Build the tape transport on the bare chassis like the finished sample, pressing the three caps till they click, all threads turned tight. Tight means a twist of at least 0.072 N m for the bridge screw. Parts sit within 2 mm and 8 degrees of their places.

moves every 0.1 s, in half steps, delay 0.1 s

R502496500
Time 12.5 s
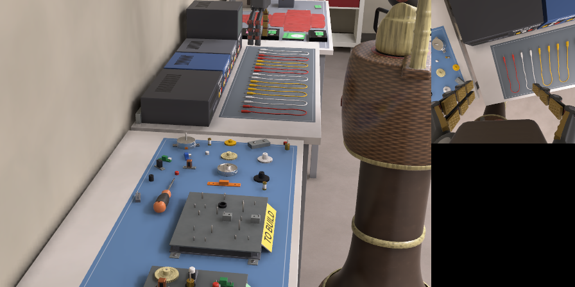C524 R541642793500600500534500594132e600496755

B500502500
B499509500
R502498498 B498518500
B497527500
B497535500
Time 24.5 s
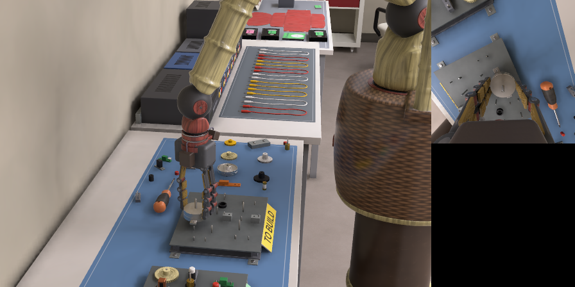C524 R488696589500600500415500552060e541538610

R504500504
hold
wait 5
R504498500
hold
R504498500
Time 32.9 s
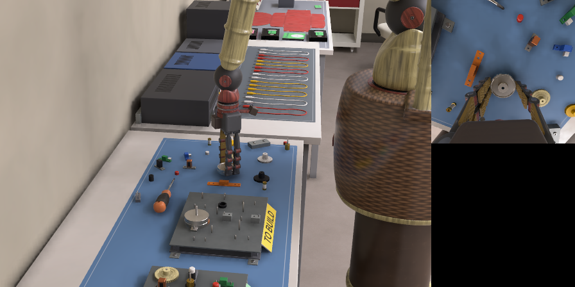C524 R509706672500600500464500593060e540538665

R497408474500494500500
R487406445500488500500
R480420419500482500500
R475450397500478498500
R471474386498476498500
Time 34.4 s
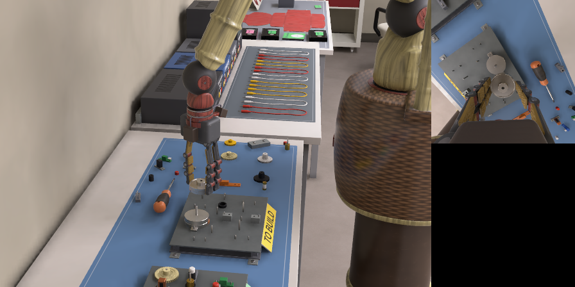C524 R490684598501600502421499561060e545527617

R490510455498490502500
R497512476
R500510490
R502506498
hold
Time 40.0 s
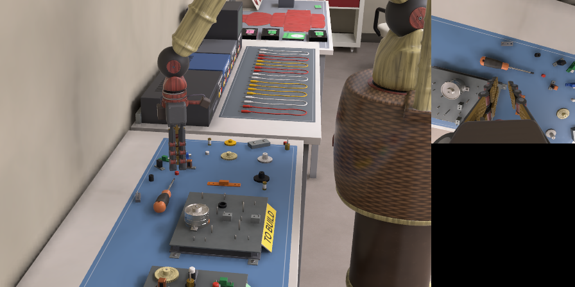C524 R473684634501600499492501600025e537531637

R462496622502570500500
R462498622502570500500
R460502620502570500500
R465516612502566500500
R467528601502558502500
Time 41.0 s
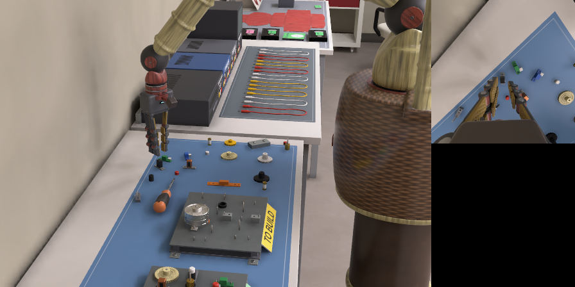C524 R457697680501600500576499564025e528550665

R504506500
R504502500
hold
hold
hold
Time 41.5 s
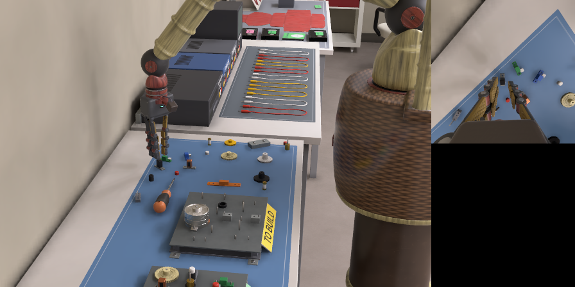C524 R457699680501600500576499565025e527553665

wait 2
R502514500500500502500
R502532500
R504538498
R500526500
R502512500
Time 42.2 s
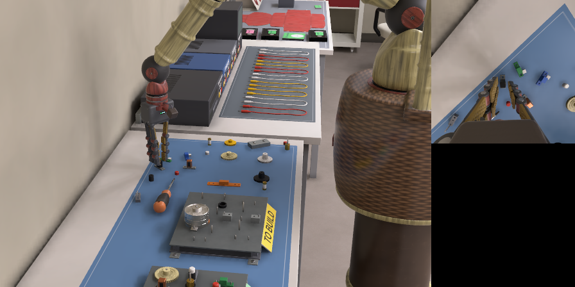C524 R457705680500600500576500565025e526557665

hold
hold
hold
R502496502500500500482
R502498502
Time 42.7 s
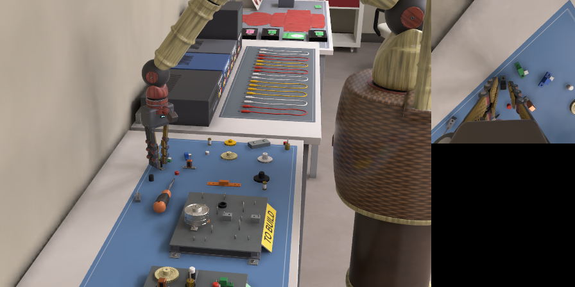C524 R457707680500600500576500565025e526558665

hold
hold
hold
hold
hold
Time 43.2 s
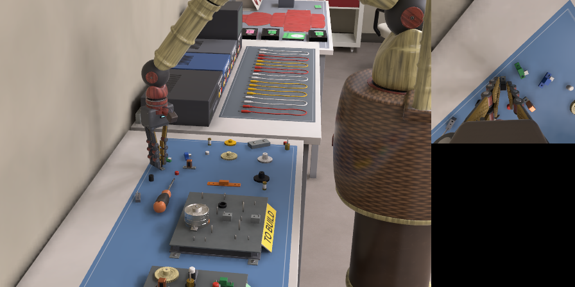C524 R457707680500600500576500565014e526559665

hold
hold
hold
R504474500
R504448496
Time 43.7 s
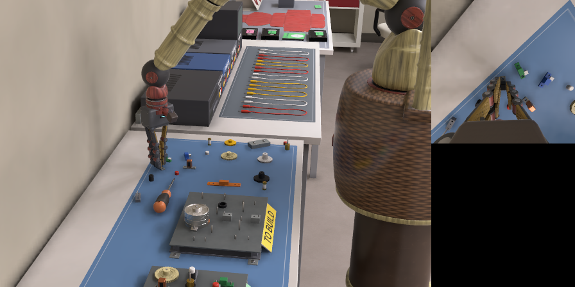C524 R457707680500600500576500565013e526559665

R507416484500496502500
R514400467500492500500
R521404435500488500500
R531426405500484498500
R538458386500480498500
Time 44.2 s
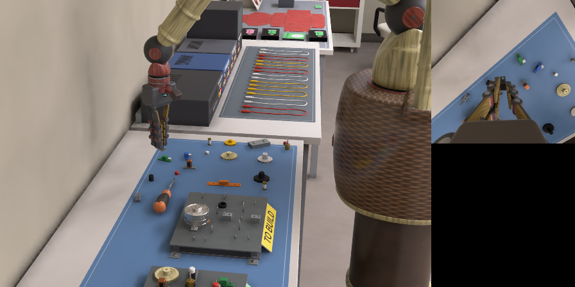C524 R460686670499600501572501570013e532541660

R538482378498478498500
R540496376498476498500
R540498376498476498500
R542496376498476500500
R542496376498478500500
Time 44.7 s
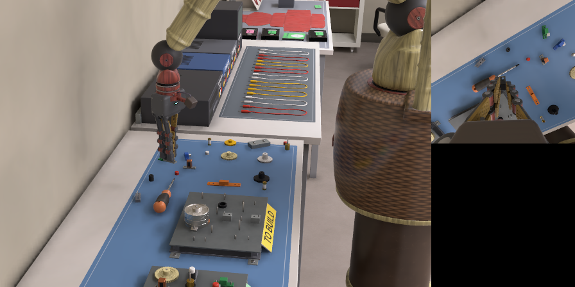C524 R469682637500600501556499583013e536532642

R542496374498478500500
R540496374498476498500
R540498376500476498500
R540498376498478500500
R540496376498478500500
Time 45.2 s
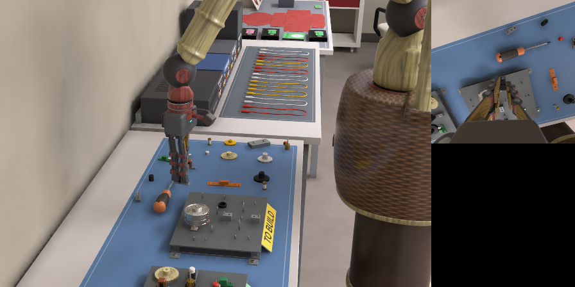C524 R479682604500600501537499593013e541530622

R540498376498476500500
R538510382498478500500
R537524392498480500500
R528540417498484500500
R519548445498490500500
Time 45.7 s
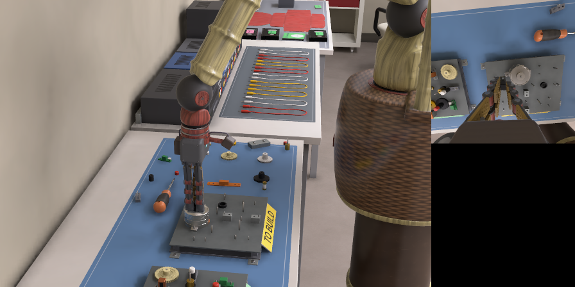C524 R489686573500600501519499598013e546533604

R509546474498496500500
R504532492
R502516500
R504506502
R502500502
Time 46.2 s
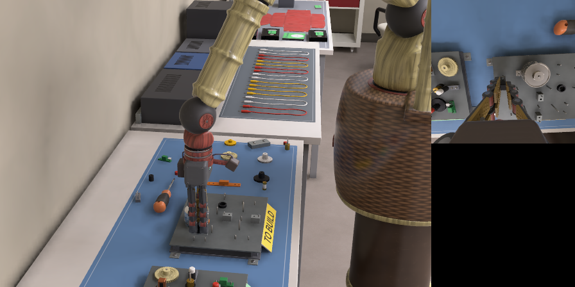C524 R490696568500600501516499599013e544541598

R502500502
hold
hold
hold
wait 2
R504496500
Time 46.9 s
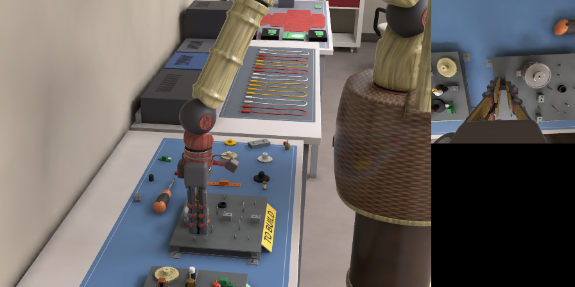C524 R490696568500600501516499599013e544541598

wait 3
R502498502500498500500
R502500502498498500500
R504500502
R504500502
R504500502
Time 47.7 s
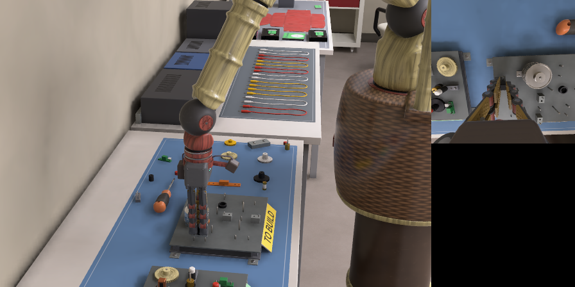C524 R490697568500600500515500599013e544542598

R502502500
R502502500
R504502502
R504502502
R504502502
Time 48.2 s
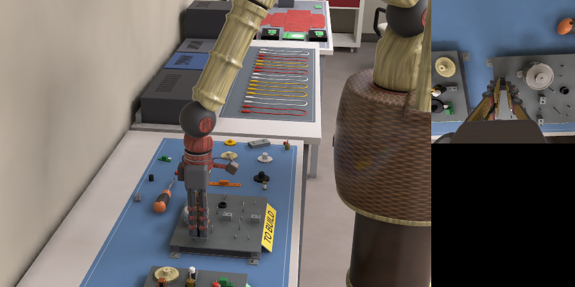C524 R490698568500600500515500599013e543543598

hold
hold
hold
R504502500
R504506502
R504508502
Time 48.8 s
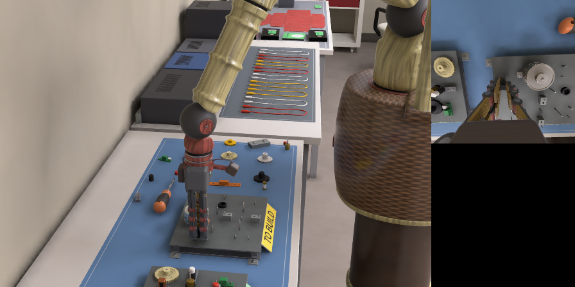C524 R490699568500600500515500599013e543544597

R502506502
hold
hold
R504500500500500500510
R504500500500500500506
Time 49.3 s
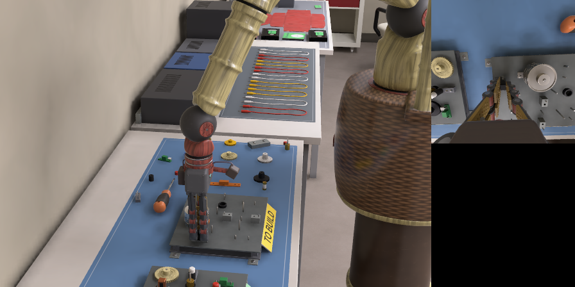C524 R490701568500600500515500599013e543545597

hold
hold
hold
R502494502
R502484502
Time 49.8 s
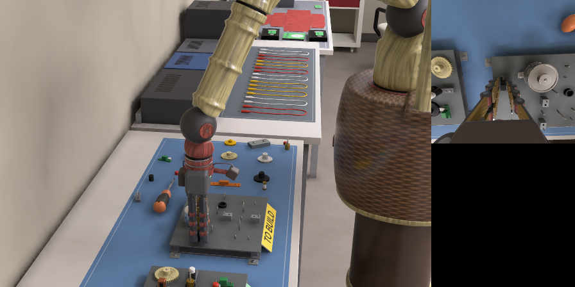C524 R490702568500600500515500599019e543545597

R502468502
R502450504
R502440510
R498436536500500500506
R494442574
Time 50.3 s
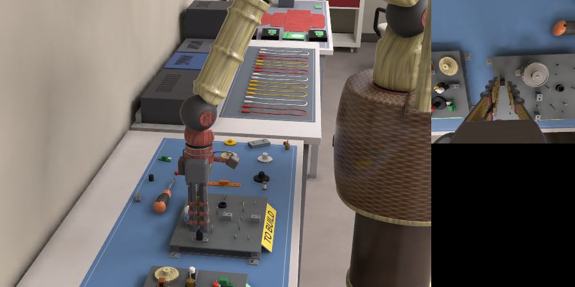C524 R490693569500600500515500599019e545538599

R493458608
R490476626
R490490630
R490496630
R490496630
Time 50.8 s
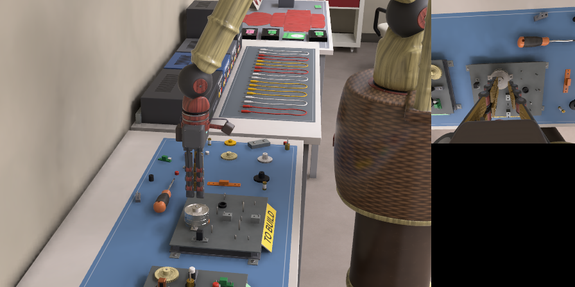C524 R488684595500600499515501599025e545529616

R492496630
R490496630
R490496632
R490498632
R490498632502502500500
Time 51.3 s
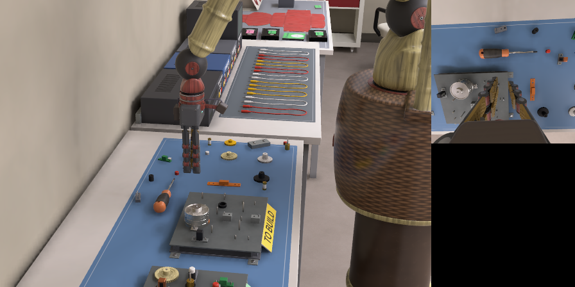C524 R485684629500600499515501599025e542527636

R490498632
R490498632
R490506626
R490520620
R493538600
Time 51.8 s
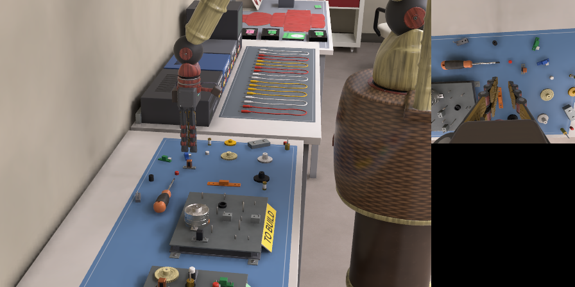C524 R482685664500600499516501599025e541529656

R495552570
R498552538
R501540514
R502522504
R502512500
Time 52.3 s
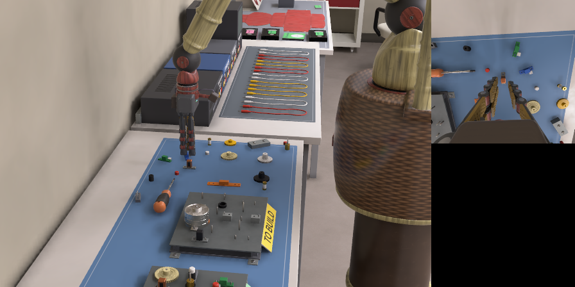C524 R480697680501600499516501599025e536540666

hold
R502500502
hold
hold
hold
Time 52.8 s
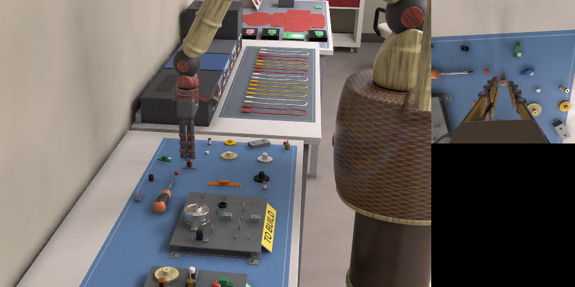C524 R480699680500600500516500599025e536541667

R504508500502502500500
R506520500
R506528500
R502528502500500502500
R500522502
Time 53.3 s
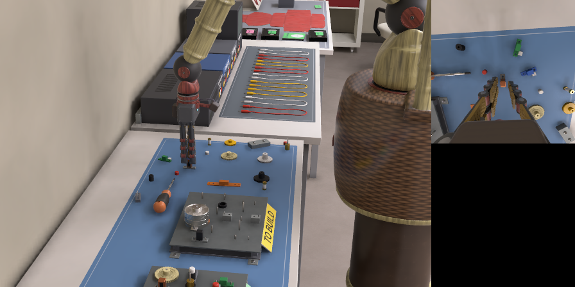C524 R480704680501600501517499599025e534544666

R502514502
hold
R504498500
R504496500500500500482
hold
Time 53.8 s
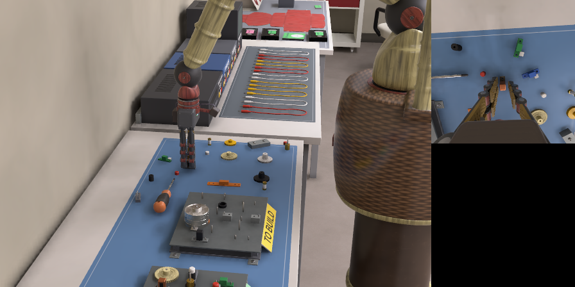C524 R480707680500600501517499599025e533547667

hold
hold
hold
hold
hold
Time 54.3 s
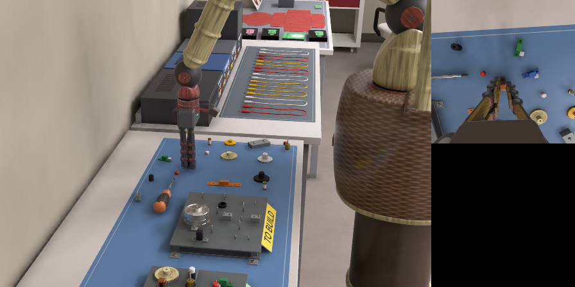C524 R480707680500600501517499599014e533548667

hold
hold
hold
R502476500
R502452492
R506426468
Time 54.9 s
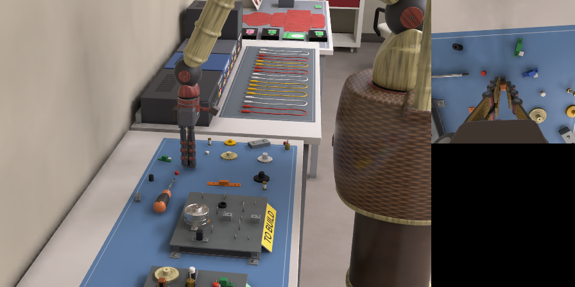C524 R480704680500600501517499599013e534546667

R513420437
R515434405
R518462383
R520484371
R520494369
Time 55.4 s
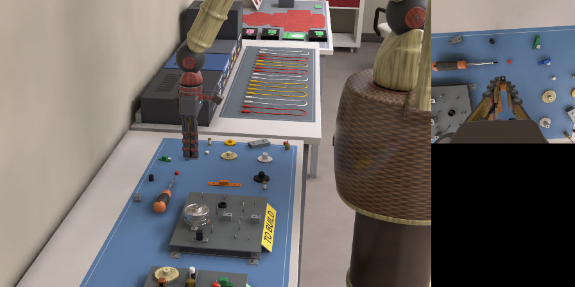C524 R483690657500600501517499599013e539532654

R520498371498498500500
R522498371
R522500373
R520504379
R517512397
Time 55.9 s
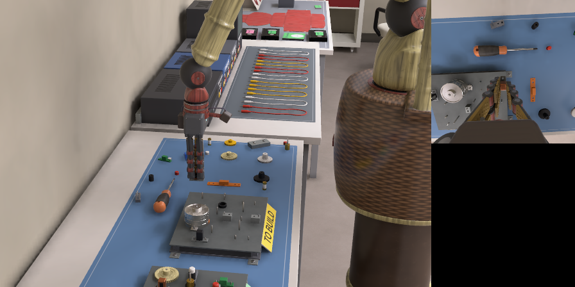C524 R488690623500600502516498599013e541530633

R514518419
R510522450496500500500
R505520476
R504514494
R502508500
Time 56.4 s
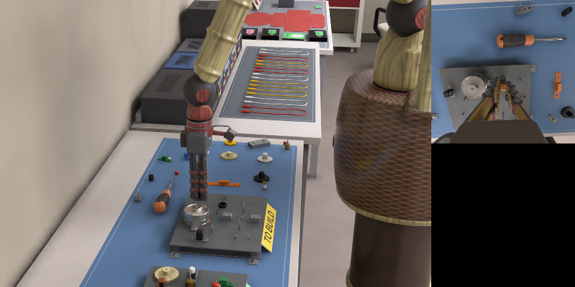C524 R490695608500600501516499599013e541534621

hold
hold
R502498500
hold
hold
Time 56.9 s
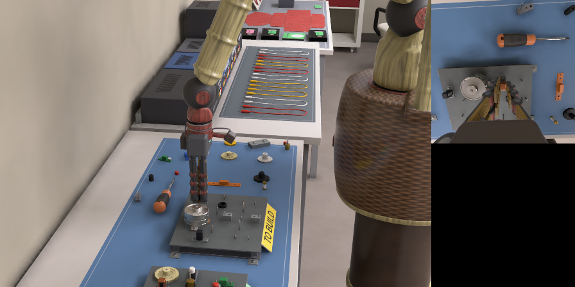C524 R490696608500600500516500599013e540536621

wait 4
R504498502
hold
R504500502
R502500502
R502502502
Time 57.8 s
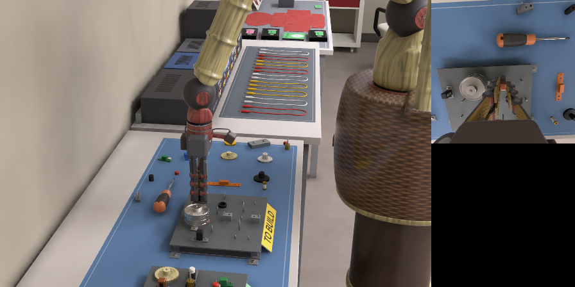C524 R490697608500600500516500599013e540536621

Re480508493
R504502502
R502502500
R502502500
R504502502
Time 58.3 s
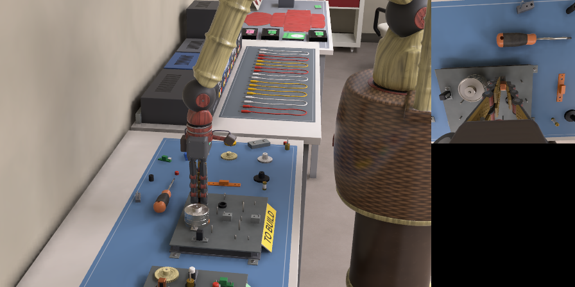C524 R490698608500600500516500599013e539537621

hold
hold
hold
R504502502
R504508502
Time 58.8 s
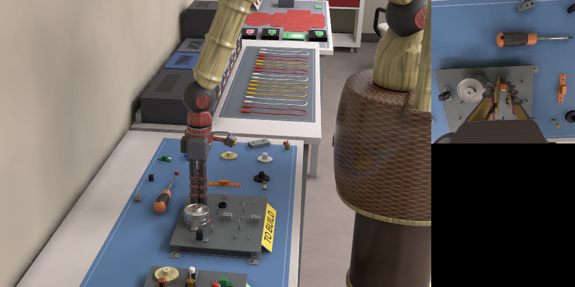C524 R490699608500600500515500599013e539537621

R504510502
R504506502
hold
hold
R504502502500500498510
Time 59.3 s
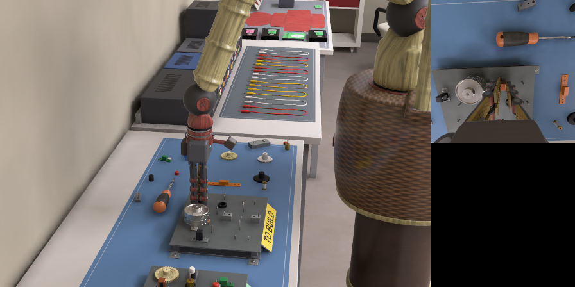C524 R490701608500600500515500599013e538539621

R504502502500500498506
hold
hold
hold
R500494500
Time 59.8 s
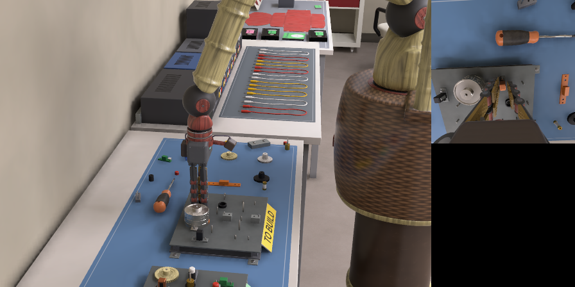C524 R490702608501600500515500599022e538539621

R502484500
R502468500
R502452506500500500504
R503442516500502500500
R504444544500508500500
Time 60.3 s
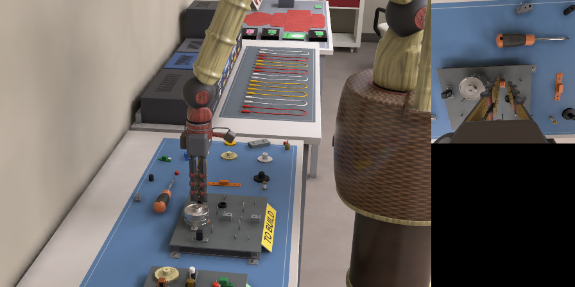C524 R490695609500600500516500599019e539535621

R506456582500516500500
R508472615500522500500
R508486631500524500500
R508494633500526500500
R510498631502526498500
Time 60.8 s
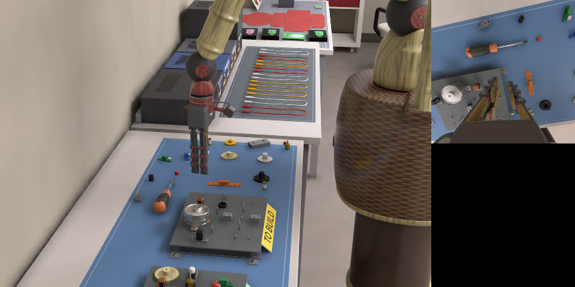C524 R491687634500600499532501595023e543526636

R510496629502526500500
R508496631502526500500
R510498631502526500500
R508498633502524500500
R508498633502524500500
